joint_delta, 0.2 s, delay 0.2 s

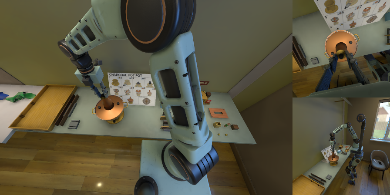R joints -35 29 26 92 -14 63 64, 334 419 1030, 0 0 -100, 1 -100 0, 33. Torso joints 367. Base. Camera -7 139 1493, 58 3 -81, 5 -100 0

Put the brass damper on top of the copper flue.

R501494502494503511498499 B500500500
